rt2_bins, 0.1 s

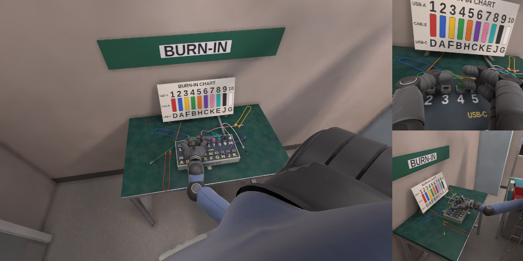R 648 -409 102, 80 -52 -31, -53 -85 7, 16, tips 0 -20 159, 15 19 160, -15 19 160. Base. Head -35 50. Camera 114 -49 953, 53 -37 -77, -57 -82 0

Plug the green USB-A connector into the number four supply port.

0 128 128 128 128 128 128 228 128 128 128 128 128 128 128 128 128 128 128 128 128 128
